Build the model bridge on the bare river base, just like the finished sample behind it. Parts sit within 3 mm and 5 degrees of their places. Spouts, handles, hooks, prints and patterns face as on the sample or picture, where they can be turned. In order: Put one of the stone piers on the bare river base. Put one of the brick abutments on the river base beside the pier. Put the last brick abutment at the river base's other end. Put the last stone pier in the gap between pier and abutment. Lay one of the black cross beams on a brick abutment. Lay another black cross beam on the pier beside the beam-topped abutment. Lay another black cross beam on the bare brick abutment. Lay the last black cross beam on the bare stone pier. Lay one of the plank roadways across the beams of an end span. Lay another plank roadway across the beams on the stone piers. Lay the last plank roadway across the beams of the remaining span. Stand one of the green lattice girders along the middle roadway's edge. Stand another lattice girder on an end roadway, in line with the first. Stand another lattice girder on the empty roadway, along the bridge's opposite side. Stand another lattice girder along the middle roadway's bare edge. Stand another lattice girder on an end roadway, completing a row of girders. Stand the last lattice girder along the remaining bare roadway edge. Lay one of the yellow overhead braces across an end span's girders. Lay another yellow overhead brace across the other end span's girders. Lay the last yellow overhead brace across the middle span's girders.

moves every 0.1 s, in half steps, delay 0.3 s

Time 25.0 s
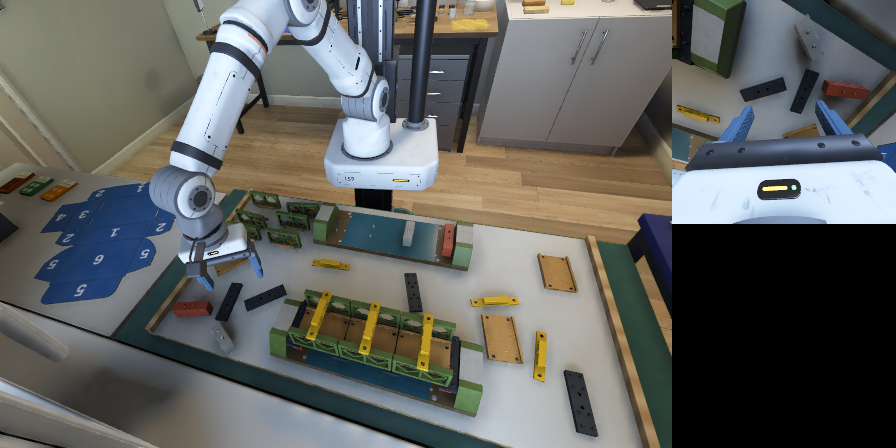C546 R432632343501600500402501481089e475527413

R433520484498514501500
R461518490
R483512496
R496506500
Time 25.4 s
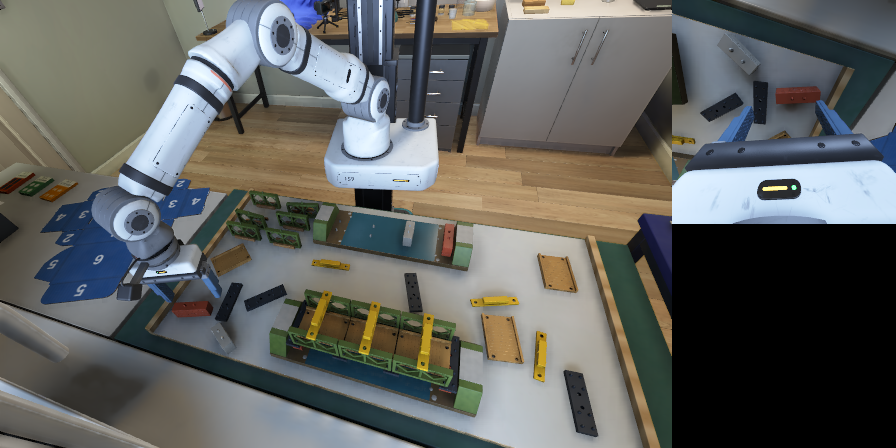C546 R410637338501600501400501499089e461542406

hold
hold
hold
hold
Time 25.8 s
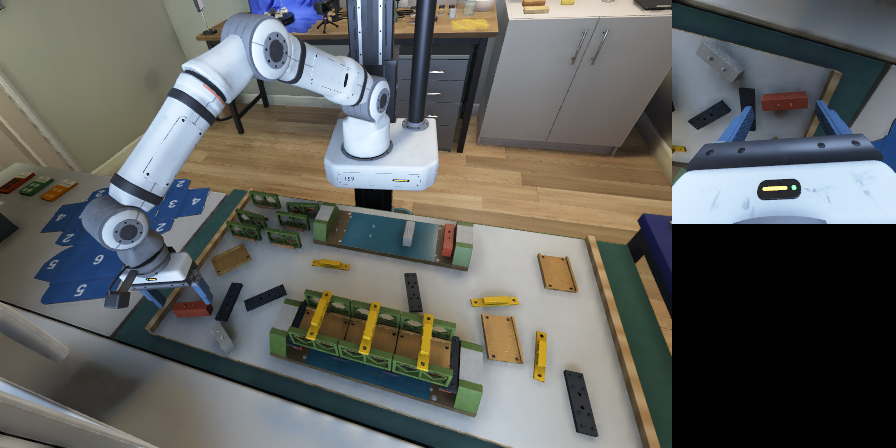C546 R408639337501600500400501500089e459544405

R498516501500502500500
R498532501
R498534501
R500524500
R500512500
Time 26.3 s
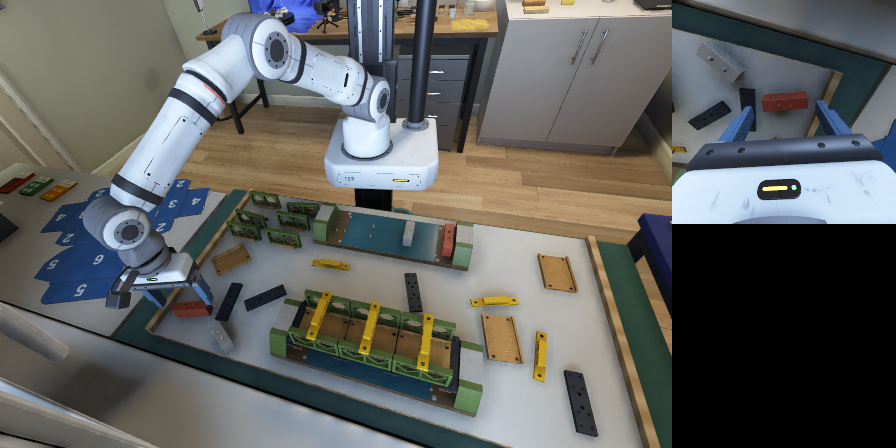C546 R407641337501600500400501500089e459545405

R500504500
hold
hold
R500500500500500500476
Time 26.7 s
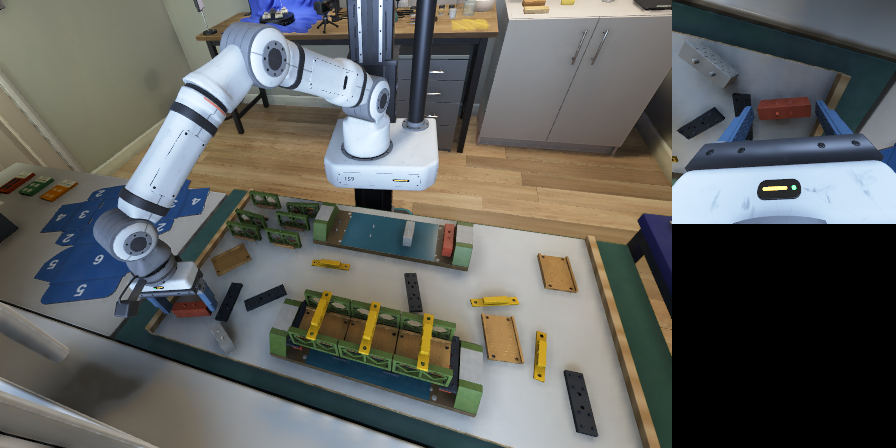C546 R407645337501600500400501501089e458547404

hold
hold
hold
hold
hold
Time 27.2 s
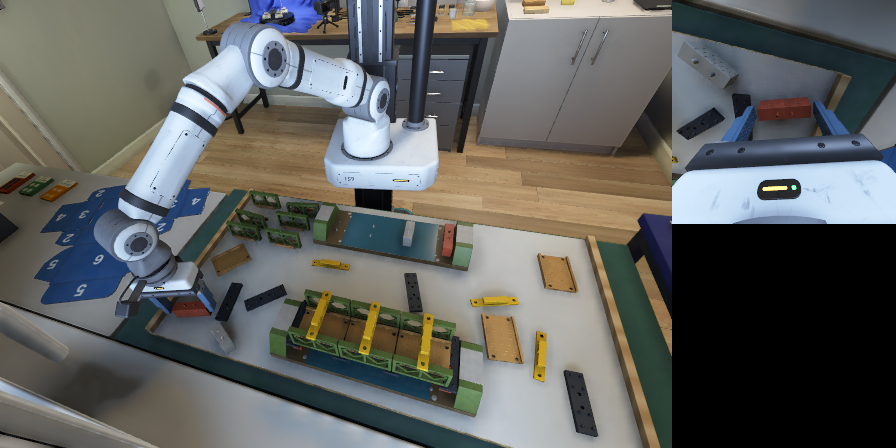C546 R407645337501600500400501500075e458547404

R501498502
R501496502
R501492502
R505480502500502500500
R512468508500504500500
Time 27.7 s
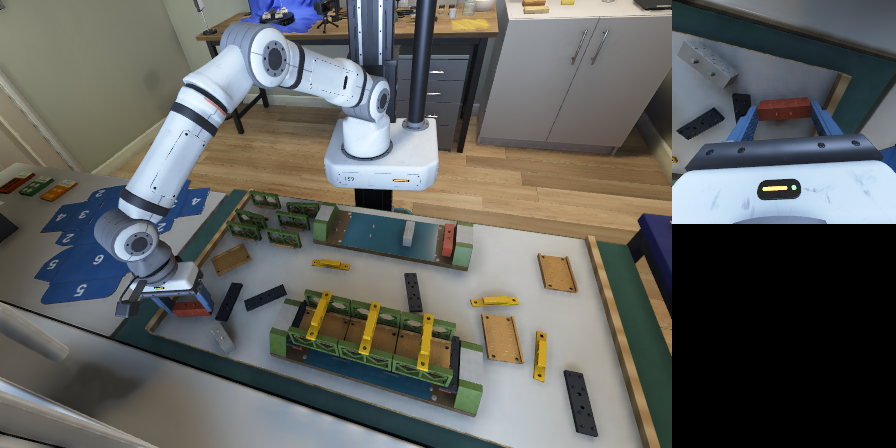C546 R407645337501600500400501500073e458547404

R527460519500514500500
R542458528500526500500
R553460534500532500500
R557464537502534499500
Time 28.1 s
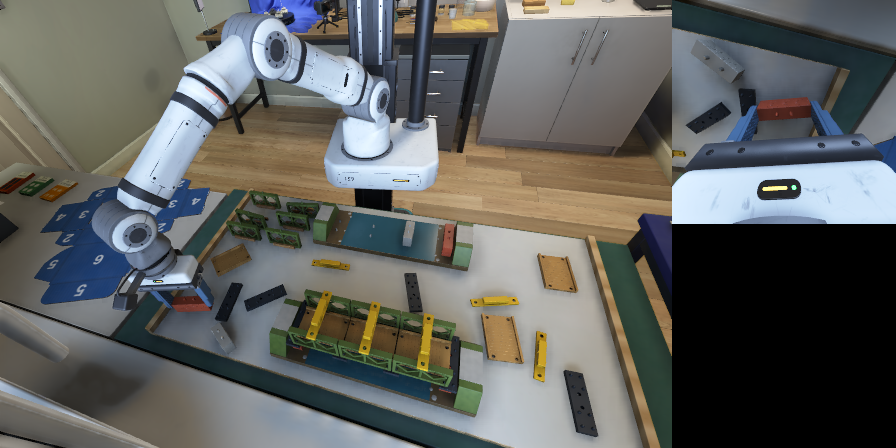C546 R409641338501600500400501503073e459544405

R557468539502536499500
R557472539500536500500
R557472539500536500500
R557472539502536499500
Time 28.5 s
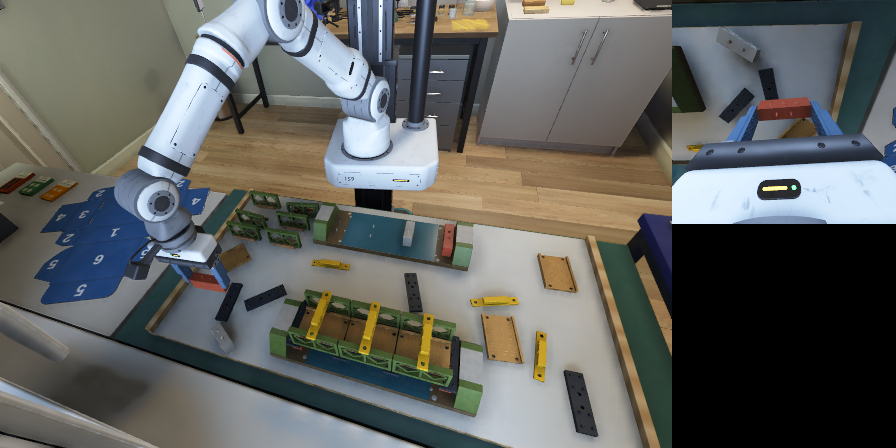C546 R421632346500600500404500527073e467532412

R557474539502536499500
R557474539500536500500
R559474538500536500500
R559474538500536500500
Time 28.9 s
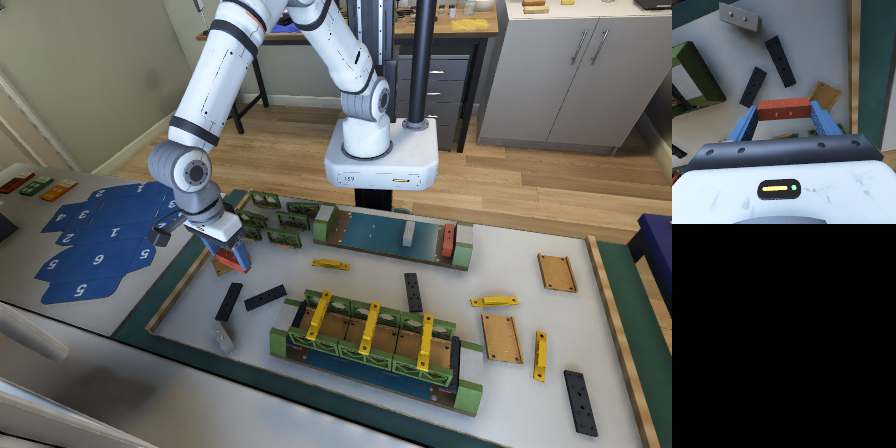C546 R433626354500600501415500553073e476521420

R558476541501536497500
R558474541501536497500
R559474538500536500500
R559474538500536500500
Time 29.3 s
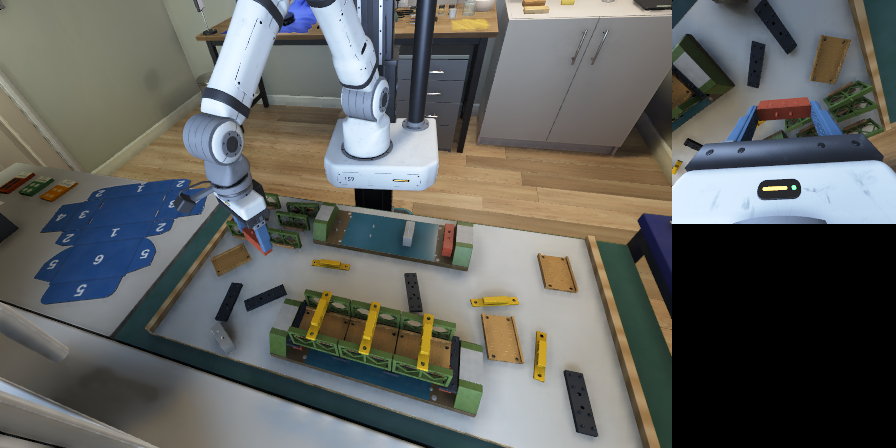C546 R448620364500600500435500576073e487511432

R559476538500536500500
R558478541502536499500
R560484540502534499500
R560490540500536500500
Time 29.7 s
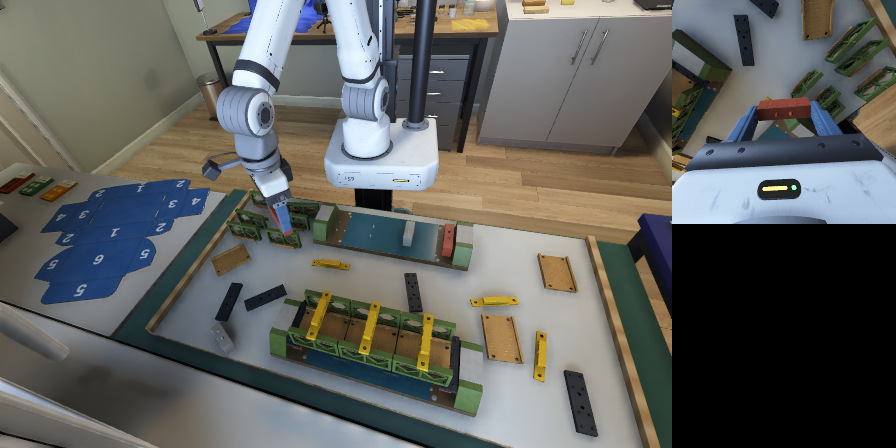C546 R460615373500600500459500591073e496505443

R561498542499536498500
R560510540499536498500
R554526536500536500500
R547542530502536499500
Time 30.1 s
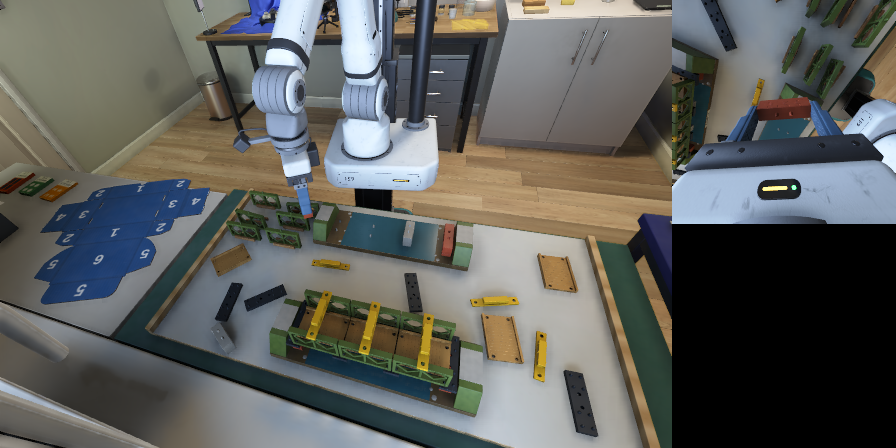C546 R474613382500600500485500599073e503502454

R536554524502536499500
R527564517500534500500
R517564510500530500500
R509560507499524498500
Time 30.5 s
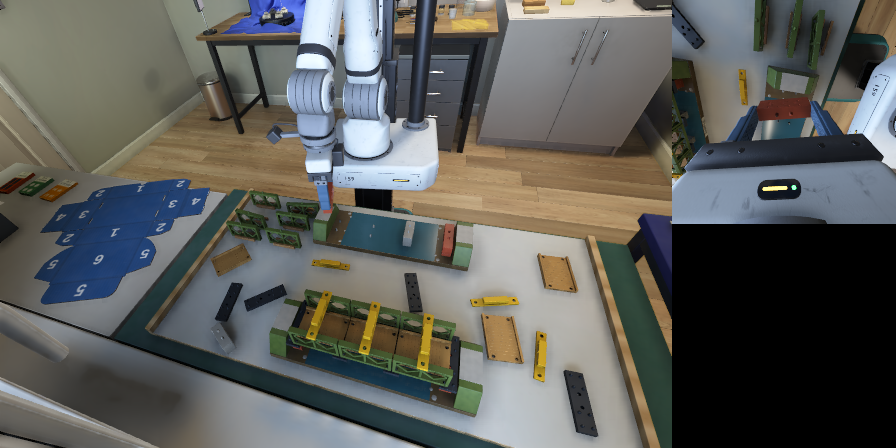C546 R483620388500600501509499600073e505501457

R503546503499516498500
R500530500
R500514500
hold
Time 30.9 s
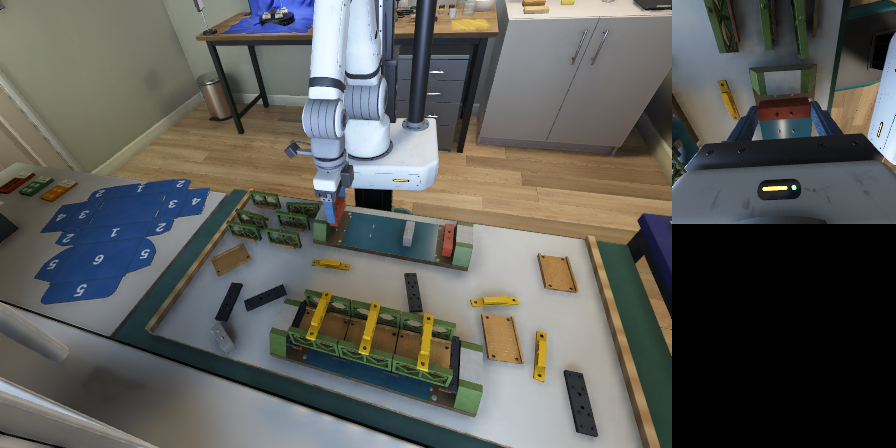C546 R486634391501600501530499595073e503503447

hold
hold
hold
R496512502
R493524503500502500500
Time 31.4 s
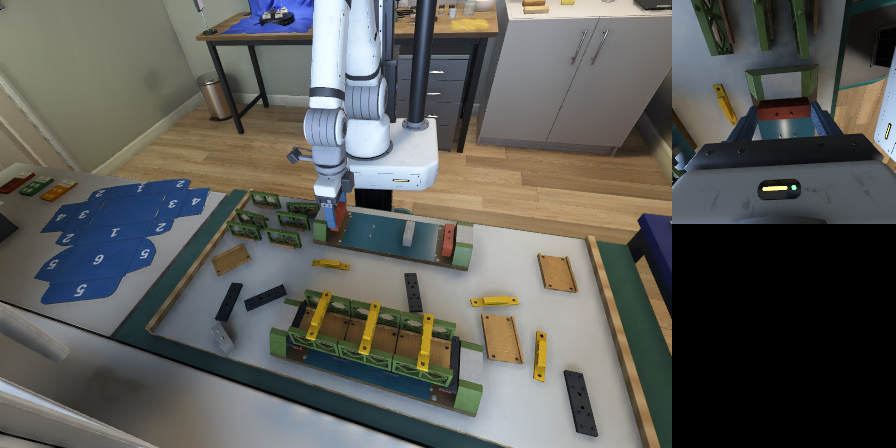C546 R486636391501600501531499595073e502504445

R494524502
R498516501
R500512500
R500510500
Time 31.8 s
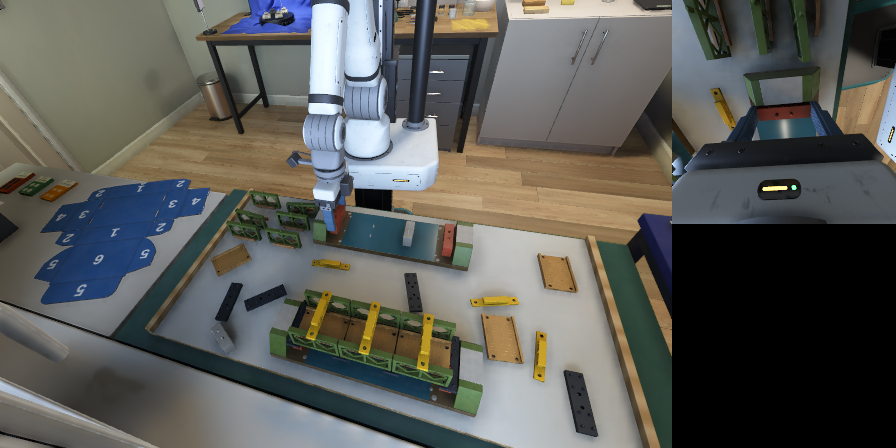C546 R485640391501600501532499595073e501505442

hold
hold
R500502500500500500510
hold
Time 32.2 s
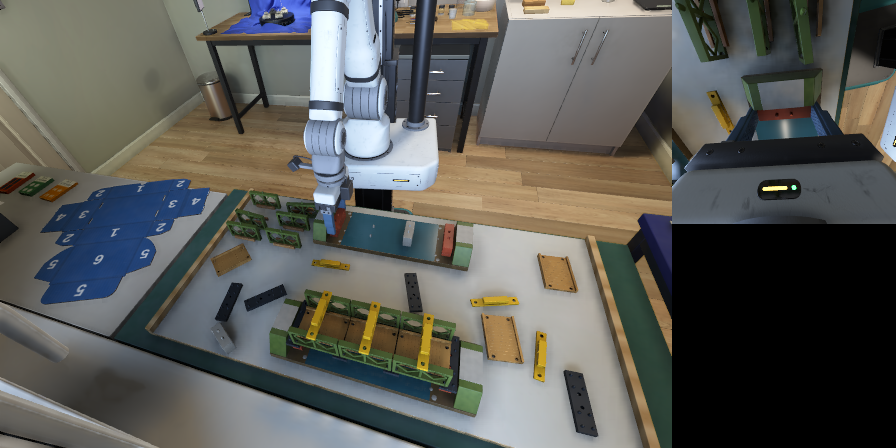C546 R485642391500600500532500595073e500505440

hold
hold
hold
R501500502
R501490502
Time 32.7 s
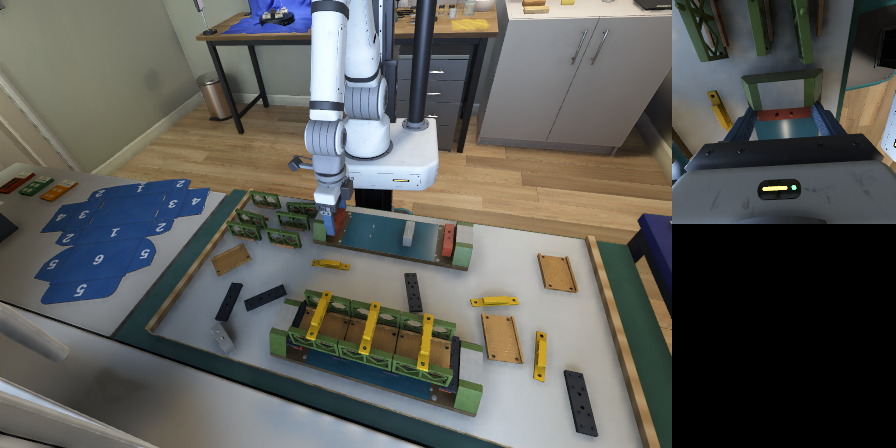C546 R485642391500600500531500595083e500506440

R500474500
R497450497500498500500
R492430492500494500500
R479430474500484500500
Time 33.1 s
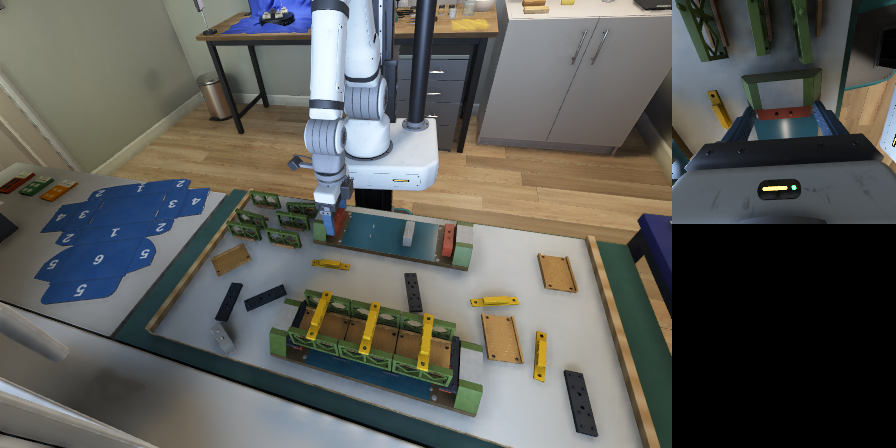C546 R486641391500600500532500595083e501505441

R459448448500474500500
R442474427502468499500
R435498421500468500500
R434510419500468500500
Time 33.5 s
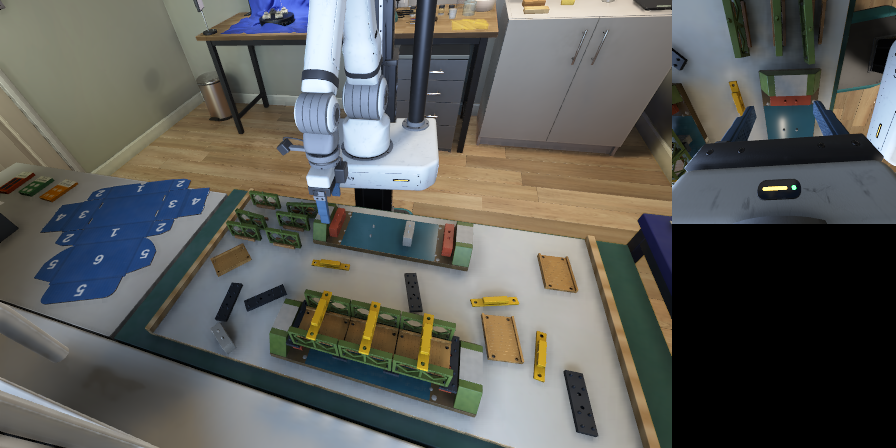C546 R481626385500600500520500598083e502503449

R434512419500466500500
R434514419499466503500
R434514419499466503500
R434512419500466500500
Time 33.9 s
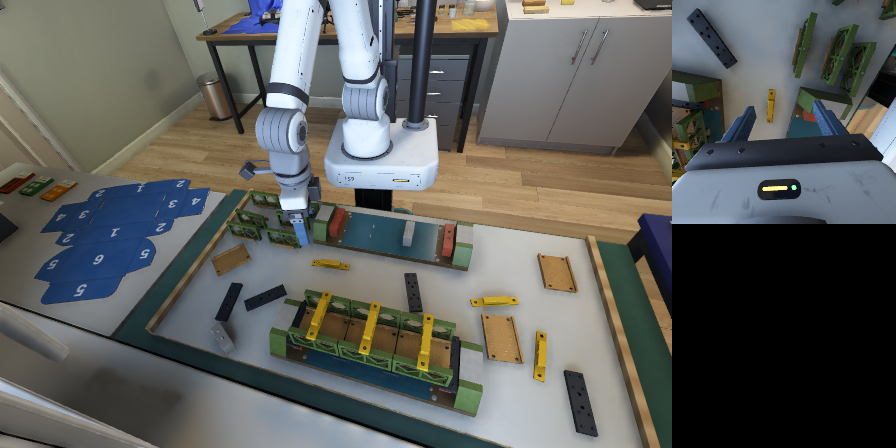C546 R466627367501600501495499600083e494509433

R434512419500466500500
R435514421498468501500
R435514421498468501500
R434516419498466501500
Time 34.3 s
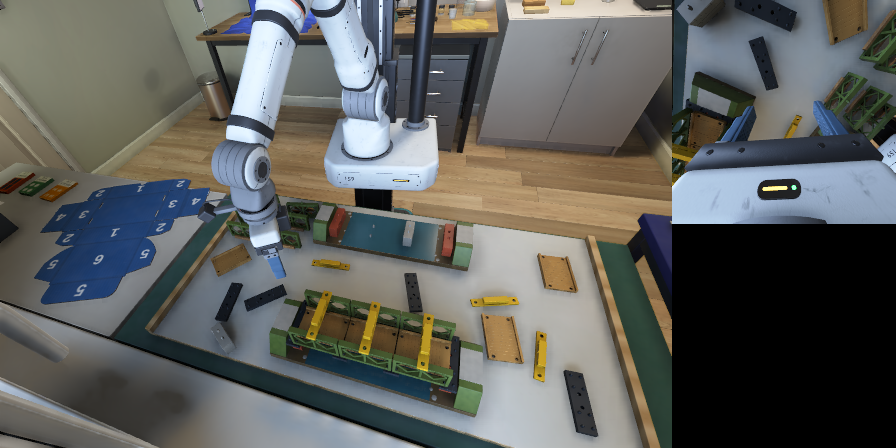C546 R452630349501600502470499595083e485519419

R434518419498466501500
R441518425498470501500
R446520433498474501500
R460520450499482503500
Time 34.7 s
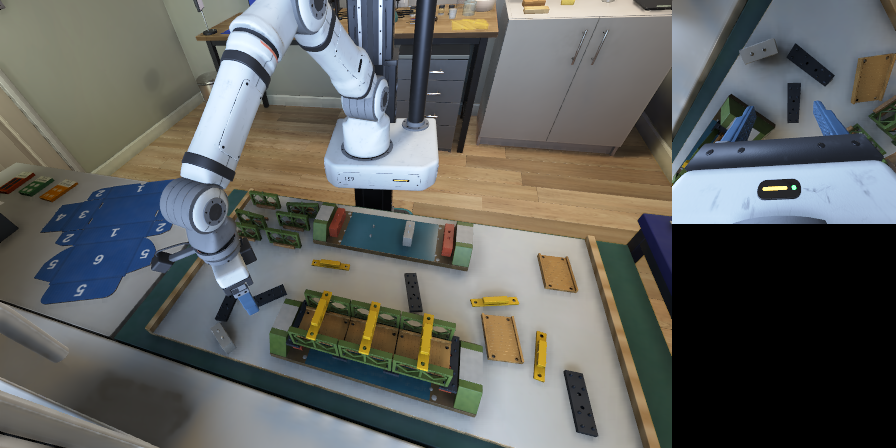C546 R438633332500600501447499585083e476533405

R475520471499492503500
R490512487
R497506497
R500500500500500500500
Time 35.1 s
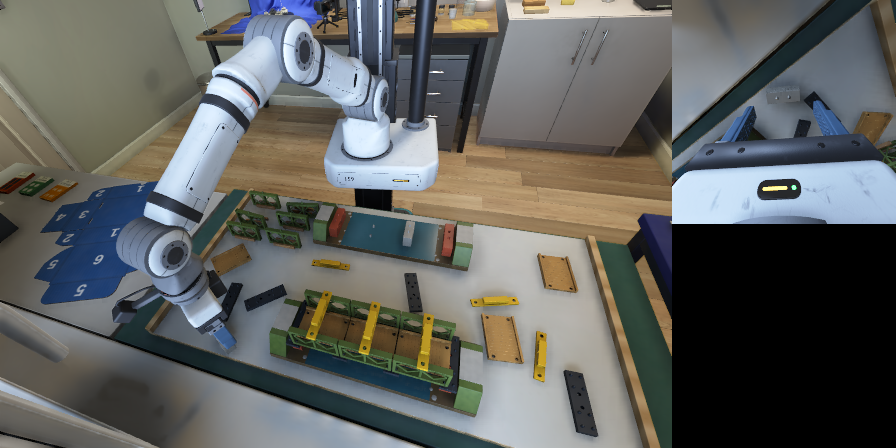C546 R429638321500600501435499576083e470546397

R500498500
hold
hold
hold
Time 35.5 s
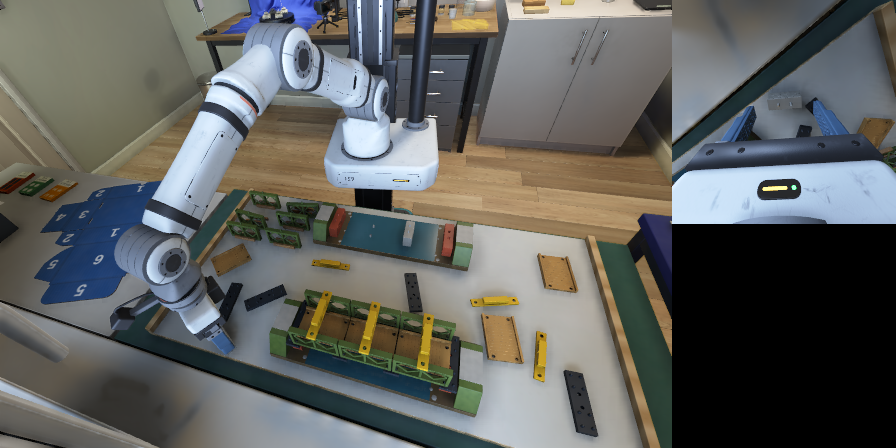C546 R428638320500600501435499576083e470547397

R500498500500500500486
hold
R501500502
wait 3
R500510500
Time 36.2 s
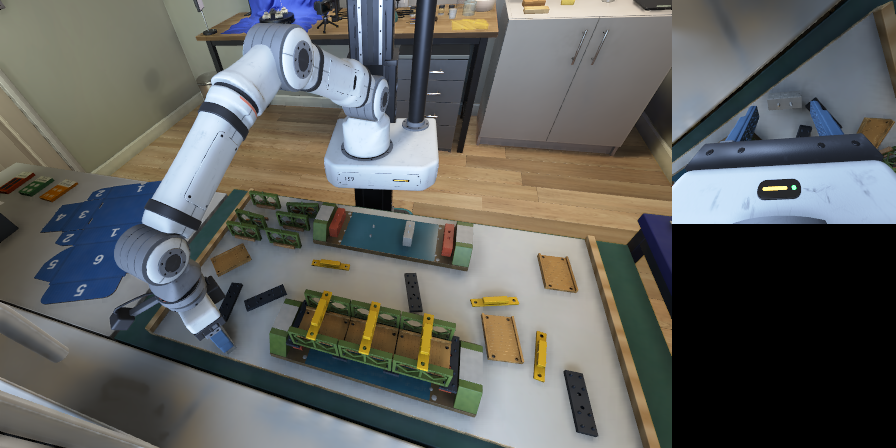C546 R429638320500600501435499576070e470547397

R498526501
R498538501499500498500
R500538500
R500530500
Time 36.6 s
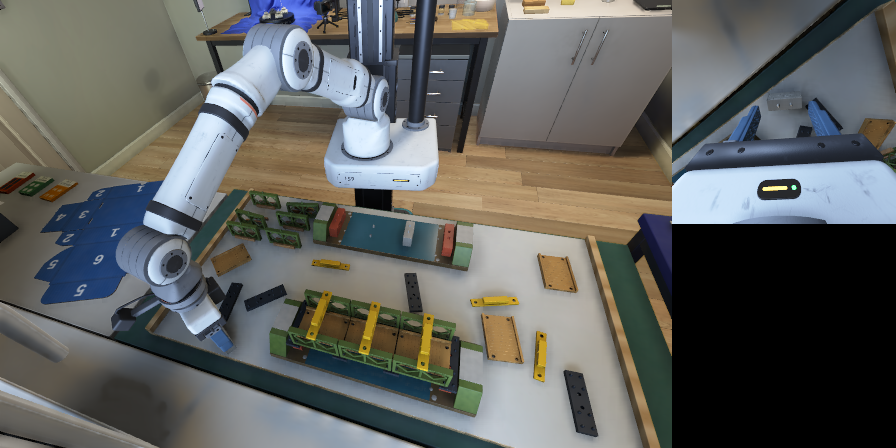C546 R428641320500600501435499576069e469548396

R500518500
R501508502
hold
R500500500
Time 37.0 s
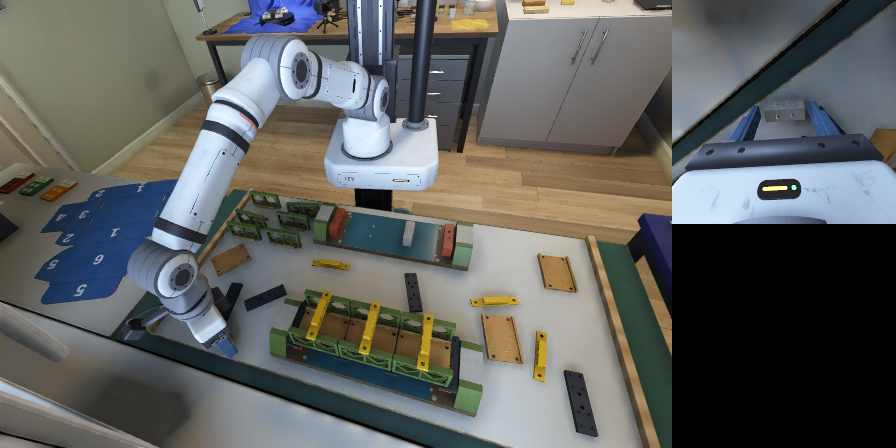C546 R428648320500600500435500576069e468550395

hold
hold
R500500500500500500476
hold
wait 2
